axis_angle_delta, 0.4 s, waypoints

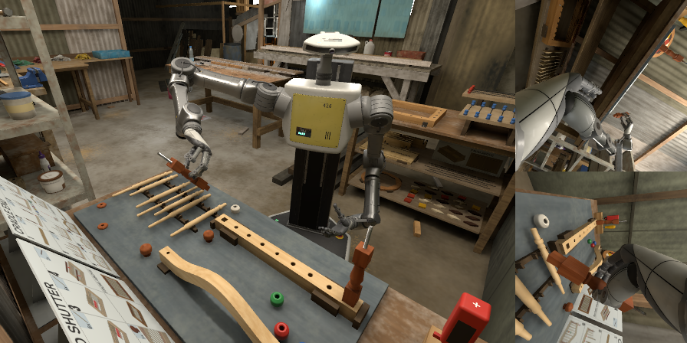R 614 -313 945, 77 -9 -63, 21 97 12, 21, tips 16 32 134, 26 69 135, 8 69 135, -11 47 60. L 260 138 635, 32 -56 77, -84 22 50, 104, tips 9 10 133, 25 -112 135, 6 -113 135, -11 -113 131. Base. Camera 1268 165 1395, -82 -30 -49, -36 93 2

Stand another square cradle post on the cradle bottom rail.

right position: 1.4 9.2 0.0; rotation: -0.35 -0.94 0.02 26.5; gripper: 0.6; thumb: 0.3 2.9 -1.1; index: -0.3 -1.4 -0.5; middle: -0.2 -1.4 -0.7; ring: 0.0 0.0 0.0
left position: 0.0 0.0 0.0
base: 0.0 0.0 0.0
